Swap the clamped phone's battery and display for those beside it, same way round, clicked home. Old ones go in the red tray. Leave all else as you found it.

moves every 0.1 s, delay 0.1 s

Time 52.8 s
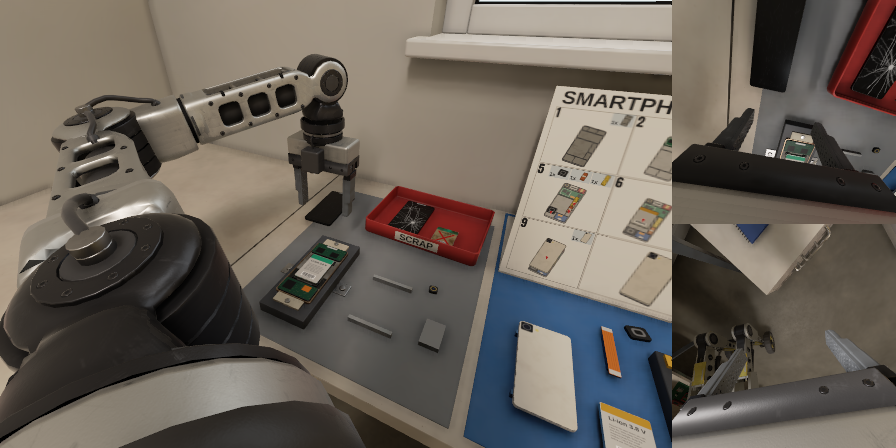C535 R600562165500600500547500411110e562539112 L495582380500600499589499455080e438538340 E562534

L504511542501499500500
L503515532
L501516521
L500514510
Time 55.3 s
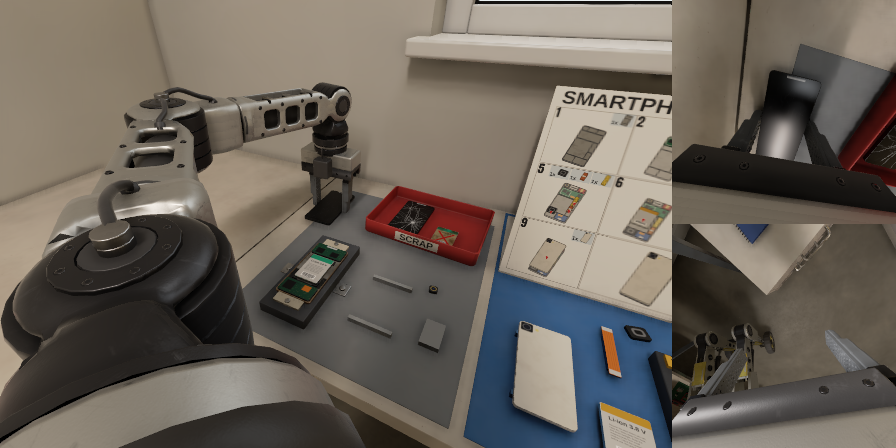C535 R600562165500600500547500411110e562539112 L497594399500600500589500455059e449538345 E562534

L499474491
L498472480
L496477466500501500500
L495486456
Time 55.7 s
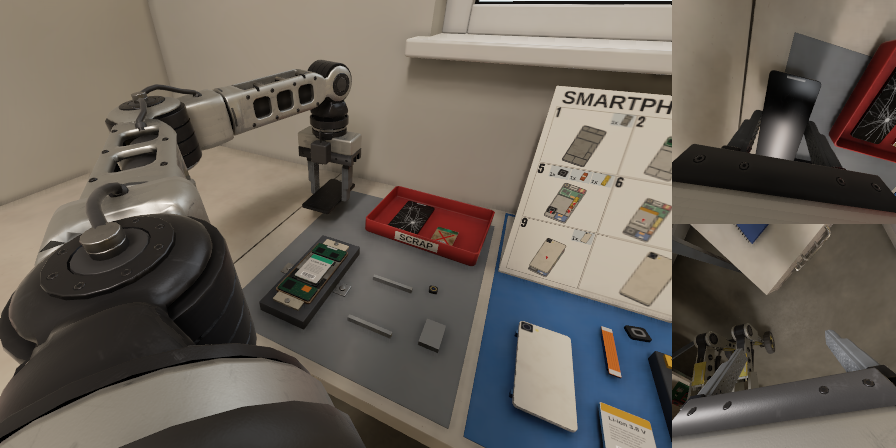C535 R600562165500600500546500411110e562539112 L496584392500600500589500455059e445537344 E562534

Re500499500 L494494451e473508485
L494498450
L495500450499501500500
L495501450
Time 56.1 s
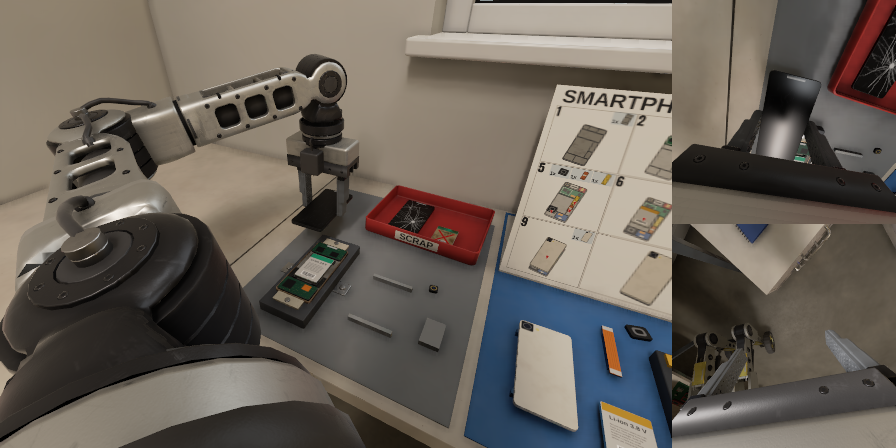C535 R600562165500600500547500411110e562538112 L494581371500600501589500454059e433539337 E562534

L495502451
L495502456e485507486
L496504462499501500500
L497507469
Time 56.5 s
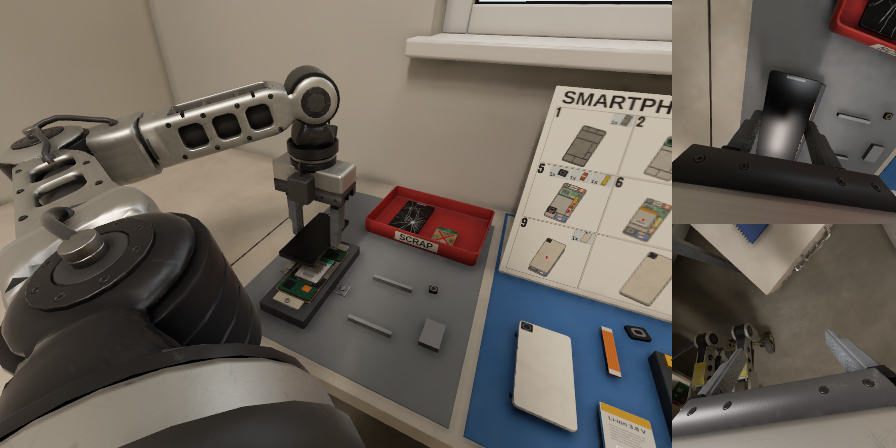C535 R600562165500600500546500411110e562539112 L491583349500600501588500453059e423543329 E562534

L497510478
L499511487
L500509494
L500505499
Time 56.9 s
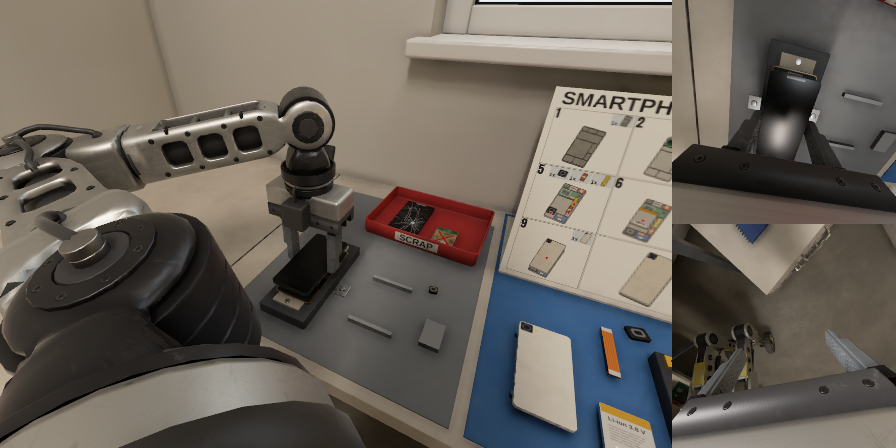C535 R600563165500600500546500411110e562539112 L491587343500600500588500453059e421543327 E562534

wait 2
L500500500
hold
L501502501
L502504503
